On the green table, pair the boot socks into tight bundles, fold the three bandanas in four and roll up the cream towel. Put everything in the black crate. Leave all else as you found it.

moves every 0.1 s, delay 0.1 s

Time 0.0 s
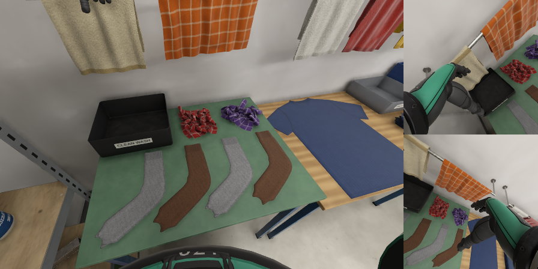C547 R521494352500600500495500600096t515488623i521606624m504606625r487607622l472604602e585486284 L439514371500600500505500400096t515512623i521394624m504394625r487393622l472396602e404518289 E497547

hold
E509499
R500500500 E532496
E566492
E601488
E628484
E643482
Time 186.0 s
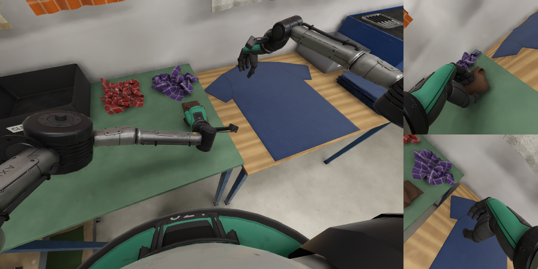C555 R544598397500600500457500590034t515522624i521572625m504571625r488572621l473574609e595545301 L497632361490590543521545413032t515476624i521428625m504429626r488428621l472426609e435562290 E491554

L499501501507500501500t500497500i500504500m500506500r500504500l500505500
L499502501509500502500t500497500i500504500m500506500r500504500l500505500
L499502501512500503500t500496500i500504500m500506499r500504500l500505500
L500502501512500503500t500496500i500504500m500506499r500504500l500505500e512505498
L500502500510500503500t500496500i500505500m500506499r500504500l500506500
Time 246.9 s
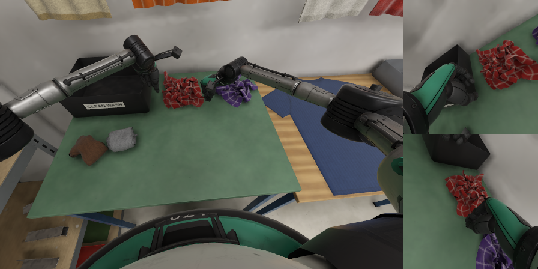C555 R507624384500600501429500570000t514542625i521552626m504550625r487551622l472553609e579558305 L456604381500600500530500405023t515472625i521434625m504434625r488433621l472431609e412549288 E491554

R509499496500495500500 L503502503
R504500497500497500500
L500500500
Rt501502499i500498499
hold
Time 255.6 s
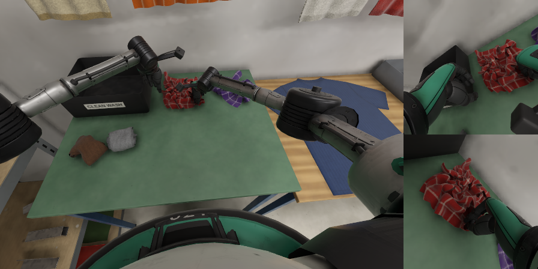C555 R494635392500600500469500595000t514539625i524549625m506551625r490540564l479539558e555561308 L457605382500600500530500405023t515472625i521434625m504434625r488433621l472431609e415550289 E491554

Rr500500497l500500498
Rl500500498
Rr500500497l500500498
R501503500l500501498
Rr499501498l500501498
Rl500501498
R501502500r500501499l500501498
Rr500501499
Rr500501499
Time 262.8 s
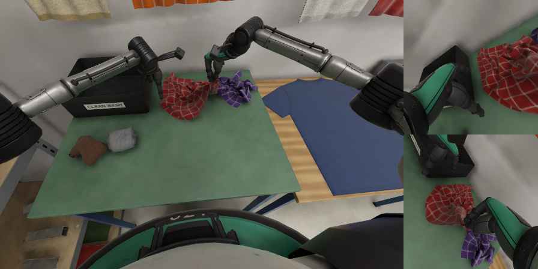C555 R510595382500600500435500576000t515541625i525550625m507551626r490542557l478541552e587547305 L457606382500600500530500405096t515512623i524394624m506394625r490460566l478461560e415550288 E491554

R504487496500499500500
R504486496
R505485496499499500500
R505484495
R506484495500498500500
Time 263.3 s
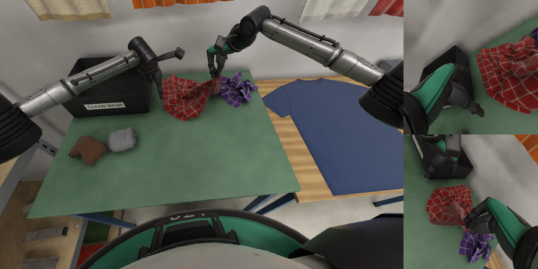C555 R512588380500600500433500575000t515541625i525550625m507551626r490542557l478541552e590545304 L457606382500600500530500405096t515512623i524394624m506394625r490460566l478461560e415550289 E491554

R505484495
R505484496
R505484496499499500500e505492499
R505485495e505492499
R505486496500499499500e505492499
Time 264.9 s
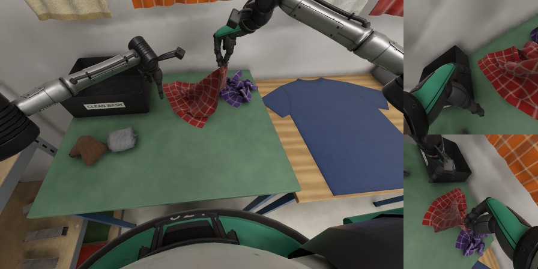C555 R517575377500600499431500572000t515541625i525550625m507551626r490542557l478541552e595539303 L458605381500600500530500405096t515511623i524396625m506395625r490460566l478461560e414549289 E491554

R503500503 L505502488501501501500t500488500i500512500m500512500
R503501504 L507502486502501501500t500489500i500511500m500512500
R504501504 L508502485502501501500t500488500i500511500m500512500
R504501504501499500500 L509502485501501500500t500486500i500511500m500512500
R504501504 L510502486501502500500t500487500i500511500m500512500
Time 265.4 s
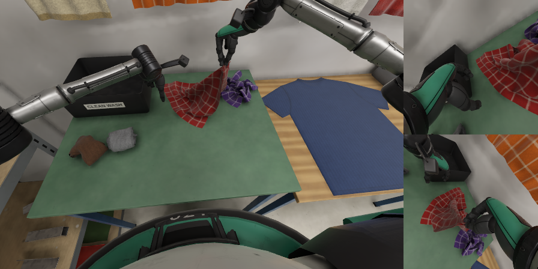C555 R519576379500600499430500572000t515541625i525550625m507551626r490542557l478541552e595540303 L461606375499600503529503404061t515492624i524415626m506415625r490460566l478461560e411551286 E491554

R504502504500499500500 L509503486501502501500t500489500i500512500m500512500
R504502505 L509504486502501501500t500501500i500501500m500501500
R504501505 L510504487501501500500t500496499i500503499m500502499r500500499l501500499
R503501504500499500500 L511504487501501500500t499500500i500503500m500503500r500499500l501500500
R504502504 L511504488501502501500t500496500i500505500
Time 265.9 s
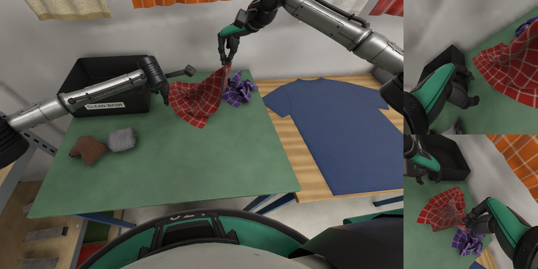C555 R521577381500600500429500571000t515541625i525550625m507551626r490542557l478541552e594540303 L466608369499600506527506404041t515481624i524425625m506425625r490460566l479461559e409553284 E491554

R504502504 L512504488t500497500
R504502505501499500500 L513504489t501495500i500502500
R504502505 L514504491500501500500t500499500i500501500e504501502
R504502504 L514505491500502500500t500498500i500502500m500502500e504500502
R504501504500499500500 L514505492t499500500i499500500m500501500
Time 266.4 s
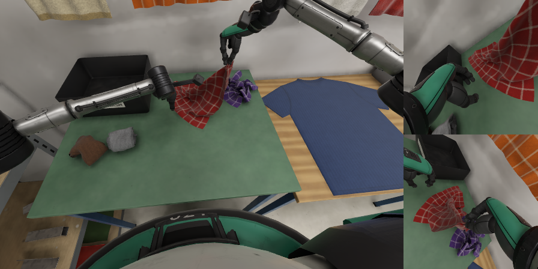C555 R523578384500600500428500569000t515541625i525550625m507551626r490542557l478541552e594540303 L472610363498600507524507403032t515477624i524430625m506429625r490459566l479461560e410554284 E491554

R503501504 L513506492500501500500i500499500
R503502504 L514506493500501500500i500499500m500499500
R503502504 L514506493
R504502504500499500500 L514506493500501500500
R504502504 L514507493t501500500
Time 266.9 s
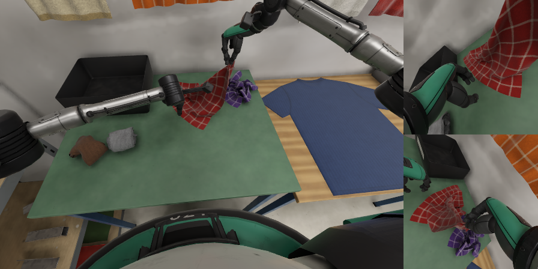C555 R524579386500600500427500569000t515541625i525550625m507551626r490542557l478541552e593541303 L479613359498600507523507403032t514477624i524430625m506430625r490459566l479461560e413556285 E491554

R503502503 L514507494500501500500
R503502503 L514507495500501500500
R502502503500499500500 L514506495
R502502503 L514507496500501500500
R502502503 L514507496
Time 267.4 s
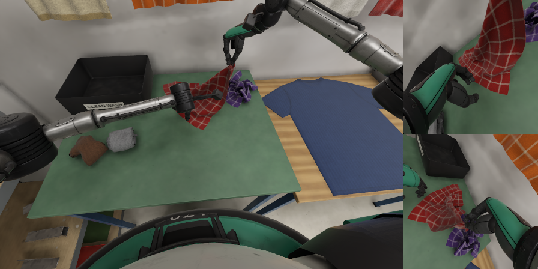C555 R526581388500600500426500568000t515541625i525550625m507551626r490542557l478541552e592541304 L486617357498600507521507402032t515477624i524430625m506430625r490459566l479461560e417559286 E491554

R503502503 L514507497500501500500
R502502502 L512506497500501500500
R502501502500499500500 L509504498e506500503
R501501501 L506502499
L503501500
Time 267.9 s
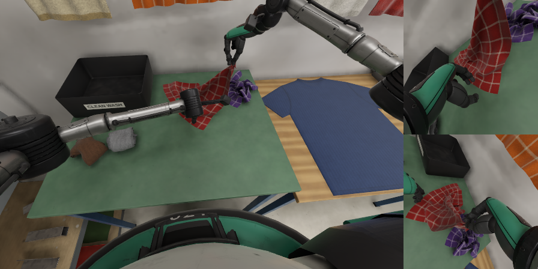C555 R527581389500600500426500567000t514541625i525550625m507551626r490542557l478541552e592541304 L492620355498600507519507402032t515477624i524430625m506430625r490459566l479461560e422561287 E491554

hold
hold
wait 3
R501500500
hold
hold
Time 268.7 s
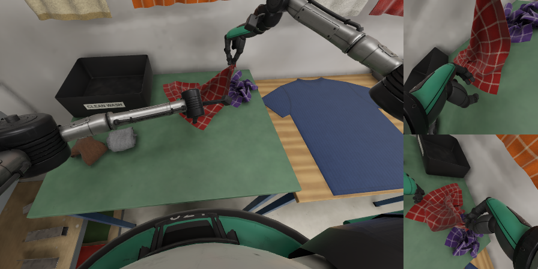C555 R527582389500600500426500567000t514541625i525550625m507551626r490542557l478541552e592542304 L493620355498600507519507402032t515477624i524430625m506430625r490459566l479461560e423560287 E491554

R500499500
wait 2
L503501501
L507502503500501499500
L511505505
L513507507
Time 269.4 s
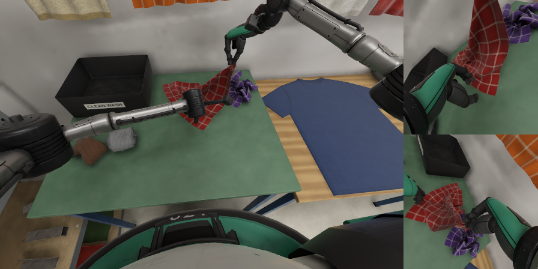C555 R527581389500600500426500567000t514541625i525550625m507551626r490542557l478541552e592542304 L494621356499600507519507402032t515477624i524430625m506430625r490459566l479461560e424561288 E491554

L515510507499500500500
L514512507
L511515505
L508517504
L504517502
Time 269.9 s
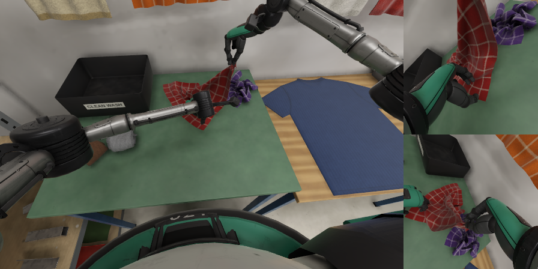C555 R527581389500600500426500567000t514541625i525550625m507551626r490542557l478541552e591542304 L501627359499600505519505402032t515477624i524430625m506430625r490459566l479461560e432563289 E491554

L501515500
L500513499e502502499
L500509500
L500504501
hold
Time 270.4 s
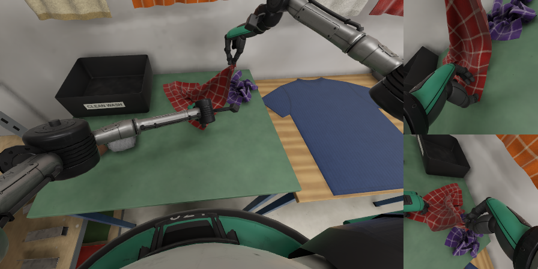C555 R527581389500600500426500567000t514541625i525550625m507551626r490542557l478541552e592542304 L502633360499600506519506402032t515477624i524430625m506430625r490459566l479461560e435565288 E491554

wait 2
L500500499
L500501499
L500502500
L500503500
L500503500
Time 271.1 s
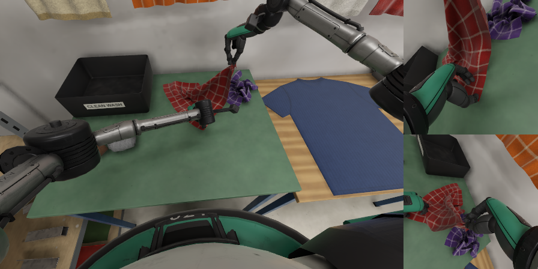C555 R527581389500600500426500567000t514541625i525550625m507551626r490542557l478541552e592542304 L502634360499600506519506402032t515477624i524430625m506430625r490459566l479461560e436565288 E491554

L500502500
L500503500
Lt500501500
hold
Lt500501501
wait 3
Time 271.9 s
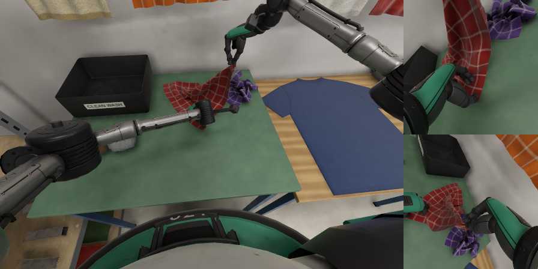C555 R527581389500600500426500567000t514541625i525550625m507551626r490542557l478541552e592542304 L502635360499600506519506402031t514476624i524430625m506430625r490459566l479461560e436565288 E491554

L499503500t501498500i500503500m500503500
Lt501495500i500505500m500505500
L499502500500500500500i500505500m500505500
Lt500495500i500505500m500505500
Lt500495500i500505500m500505500
Lt500496500i500506500m500505500
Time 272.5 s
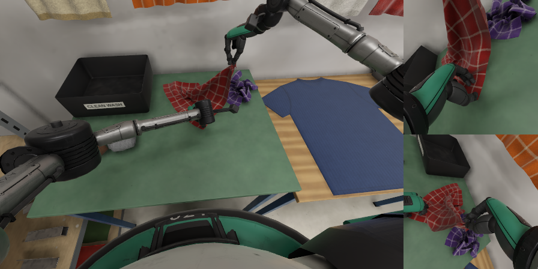C555 R527581389500600500426500567000t514541625i525550625m507551626r490542557l478541552e592542304 L502635360500600505519505402021t515472624i524435626m506435625r490459566l479461560e436565288 E491554

Lt500496500i500506500m500505500
Lt500495500i500506500m500505500
L499502500t500495500i500506500m500505500
Lt500495500i500506500m500505500
Lt500495500i500506500m500505500
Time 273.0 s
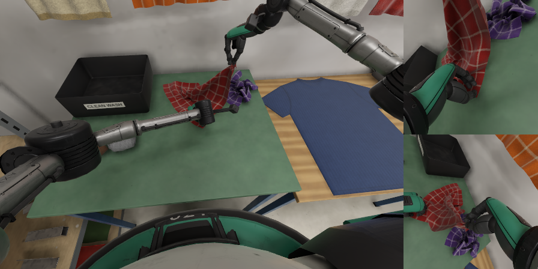C555 R527581389500600500426500567000t514541625i525550625m507551626r490542557l478541552e592542304 L502635360500600505519505402006t515465624i524444626m506443626r490459566l479461560e436565288 E491554

L500503500t500495500i500506499m500505500
Lt500495500i500506499m500506500
L499502500t500495500m500506500
Lt501494500
Lt501494499
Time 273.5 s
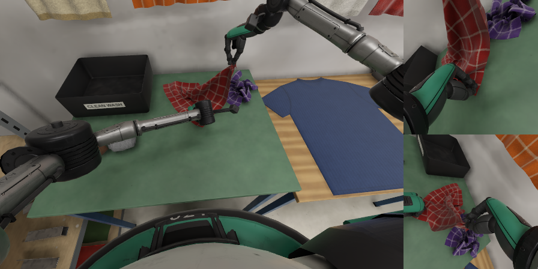C555 R527581389500600500426500567000t514541625i525550625m507551626r490542557l478541552e592542304 L502635360500600506519506402000t514459625i524452625m506451626r490459566l479461560e436566288 E491554

L499503500t501495498i499503499m500503498
Lt501491496i498504498m499505497r500500498l500500498
Lt501490496i498505498r500500497l500500497
hold
Lr500500497l501500497
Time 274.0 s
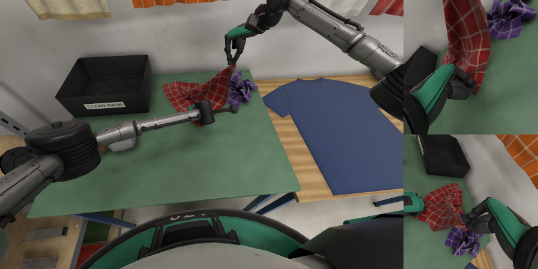C555 R527581389500600500426500567000t514541625i525550625m507551626r490542557l478541552e592542304 L502635360500600506519505402000t515459625i524452625m506452626r490459565l479461558e436566288 E491554

Lr500500497
Ll501499498
Lr500500497l500499498
hold
Lr500499498l500499498
Lr500499498
Ll500499499
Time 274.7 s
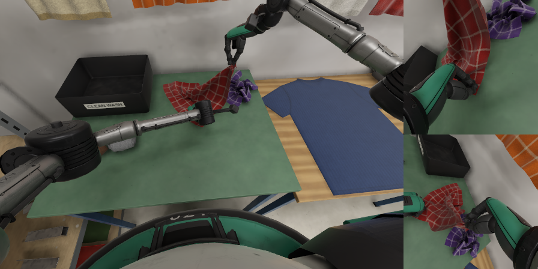C555 R527581389500600500426500567000t514541625i525550625m507551626r490542557l478541552e592542304 L502635360500600506519506402000t515458625i524452625m506452626r490459559l479459553e436566288 E491554

Lr500499499
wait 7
L499499500
L499495500
L498489500
L497484500500501500500
L494482499
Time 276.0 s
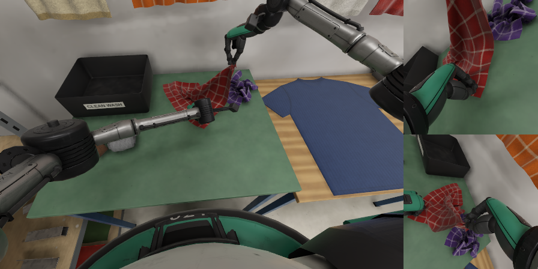C556 R527581389500600500426500567000t514541625i525550625m507551626r490542557l478541552e592542304 L501632360499600505519506402000t515458625i525452625m506452626r490458558l478459552e435565288 E491554

L491483499499502500500
L487485498499505500500t500499500i499498501m500497500r500500502l500501502
L484487498498508500500r500501504l500501504
L483489497497510500500t500496499i499499500m500499499r500501505l501501505
L483491497497511500500r500501504e476489497
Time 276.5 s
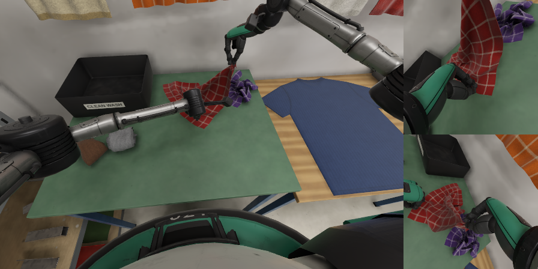C556 R527581389500600500426500567000t514541625i525550625m507551626r490542557l478541552e592542304 L495625359500600504510504401000t515459625i524450626m506449626r490459561l478460555e427562288 E491554

L483494497498511500500e478489497
L485496497498510500500t500496499i499502499m500502499
L488498498498507500500
L492498499499505500500
L496499499r500500499l500500499
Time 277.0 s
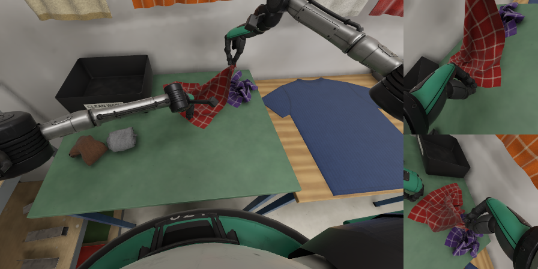C555 R527582389500600500426500567000t514541625i525550625m507551626r490542557l478541552e592542304 L488622358500600500494500400000t515457625i524449625m506449625r490459564l479460558e416558286 E491554

hold
L500500500
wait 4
L502500500499499500500t500499499i500499500m500499500
L504500500499497500500t500509500i501490501m501489500r500500502l500501501
L505499500499496500500t500519500i501483501m500486499l500500502
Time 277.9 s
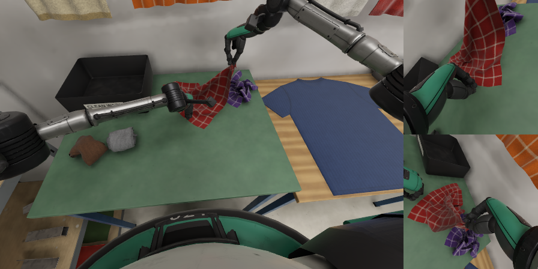C555 R527582389500600500426500567000t514541625i525550625m507551626r490542557l478541552e592542304 L488622358500600500493500400000t515457625i524449626m506449626r490460563l479460557e415558286 E491554

L505499500500496500500t500521500i500481500m500480500l500500502
L505500500500496500500i499486499r500500502l500500502
L505500500500497500500
L505500500500496500500
L505499501500496500500
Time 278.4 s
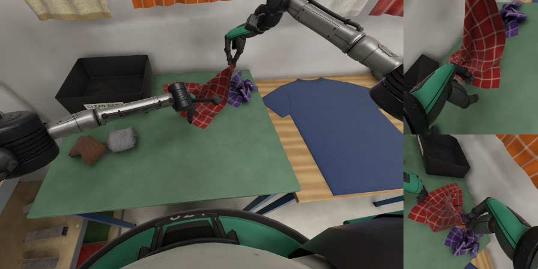C555 R527582389500600500426500567000t514541625i525550625m507551626r490542557l478541552e592542304 L490622358500600499500499400036t515479624i523427625m506427625r491460566l479461559e419558287 E491554

L505500500500496500500
L505499500501497500500
L504500500501497500500
L505500500500496500500
L505500500500496500500
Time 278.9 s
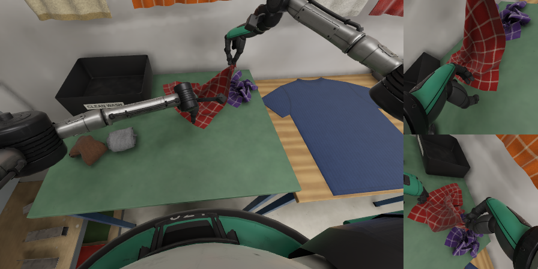C555 R527582389500600500426500567000t514541625i525550625m507551626r490542557l478541552e592542304 L493622358500600500506500400038t515480624i523427625m506427625r491460566l479461560e422559288 E491554

L505500500500497500500
L502500500500498500500
L501500500
hold
hold
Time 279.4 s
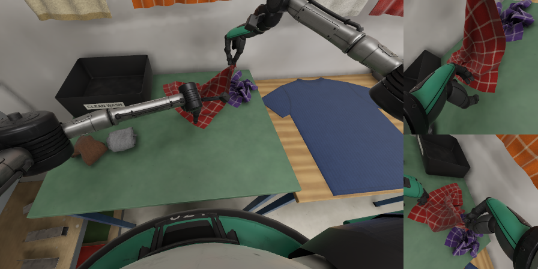C555 R527582389500600500426500567000t514541625i525550625m507551626r490542557l478541552e592542304 L494622358500600499511499401038t515480624i523427625m506427625r491460566l479461560e424560288 E491554

L503500502500499500500
L506501504500497500500
L510503506499496500500
L511505508499495500500
L513507509499495500500
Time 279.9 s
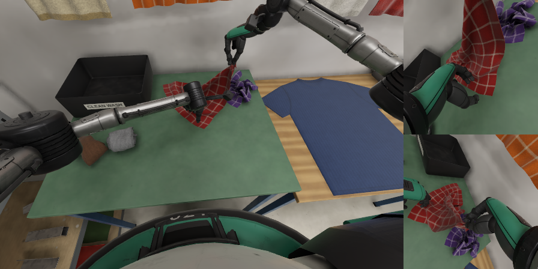C555 R527582389500600500426500567000t514541625i525550625m507551626r490542557l478541552e592542304 L497623360500600498515498401038t515480624i523427625m506427625r491460566l479461560e428560289 E491554

L512509509500495500500
L510512507500496500500
L507515505500497500500
L504516502
L501514500
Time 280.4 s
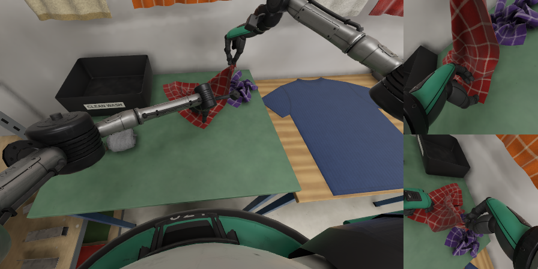C555 R527582389500600500426500567000t514541625i525550625m507551626r490542557l478541552e592542304 L502629364501600497522497402038t515480624i523426625m506427625r491460566l479461560e438562290 E491554

L500511500e503501500
L500508500
hold
hold
hold
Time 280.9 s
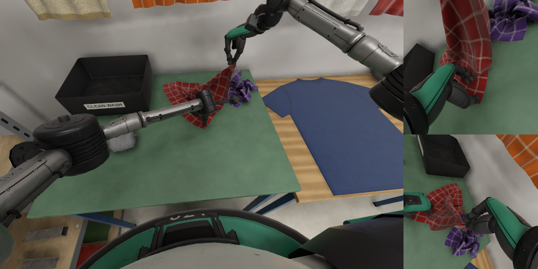C555 R527581389500600500426500567000t514541625i525550625m507551626r490542557l478541552e592542304 L502634364500600498522498402038t515480624i523427625m506427625r491460566l479461560e441563290 E491554

hold
L500500500
L500502500
L500503500
L500504499
L500504499
L500504499
L499505499i501500500
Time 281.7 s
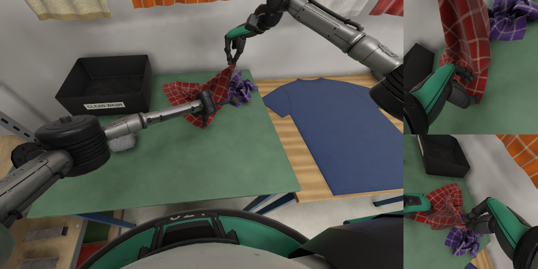C555 R527581389500600500426500567000t514541625i525550625m507551626r490542557l478541552e592542304 L502635364501600498522498402038t515480624i523427625m506427625r491460566l479461560e441564290 E491554

hold
L500504499
L500504499m500499500
hold
Li500499501
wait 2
L500504499500500501500
L500504499501500501500
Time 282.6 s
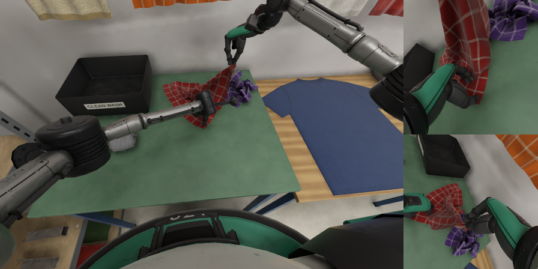C555 R527581389500600500426500567000t514541625i525550625m507551626r490542557l478541552e592542304 L502635364501600499522499402038t515480624i523427625m506426625r491460566l479461560e441564290 E491554

Li501498501
hold
L499504499
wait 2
Li500497500
L500505499501500501500
L500504498
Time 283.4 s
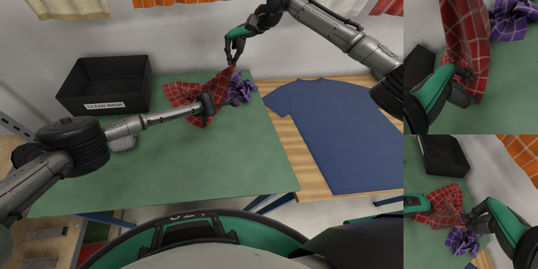C555 R527581389500600500426500567000t514541625i525550625m507551626r490542557l478541552e592542304 L502635364500600501522501402037t515480624i524428626m506426625r491460566l479461560e441564290 E491554

hold
hold
L499504500
Lt501502501
Li500501500
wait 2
Lt501502500
L499504499499499500500i500501500
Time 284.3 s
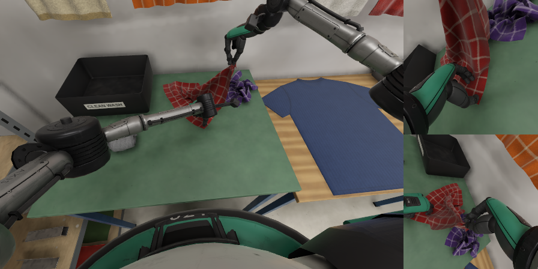C555 R527581389500600500426500567000t514541625i525550625m507551626r490542557l478541552e592542304 L502635364499600502522502402038t515479625i524426626m506426625r491460566l479461560e441564290 E491554

Lt501502500
L499504499499500500500
L499504499t501502500
hold
hold
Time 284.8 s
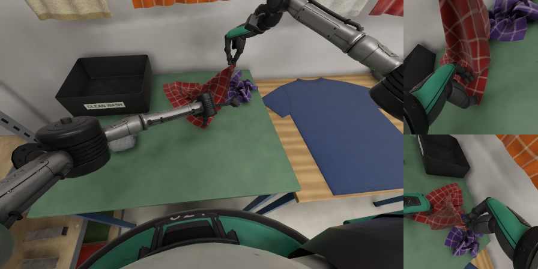C555 R527581389500600500426500567000t514541625i525550625m507551626r490542557l478541552e592542304 L502635364500600501522501402039t515481624i524426626m506426625r491460566l479461560e441564290 E491554

hold
Lt500496500i500505499m500504500
Li500506500
L499505499t500495500m500505500
Li500504500m500505500
L499504499t500496500i500505500
Lt500496500i500505500m500505500
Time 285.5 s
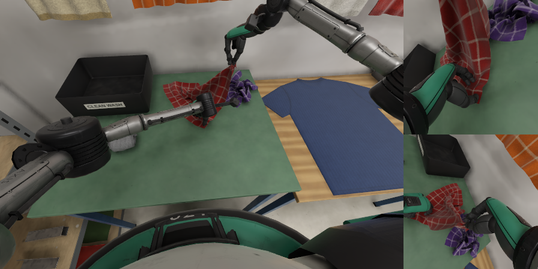C555 R527581389500600500426500567000t514541625i525550625m507551626r490542557l478541552e592542304 L502635364500600501522501402029t515477624i524432625m506433625r491460566l479461560e441564290 E491554

Lt500496500i500505500m500505500
L499505499t500495500i500505500
Lt500495500i500505500m500505500
L499504499t500495500i500505500m500505500
Lt500494500i500505500m500505500
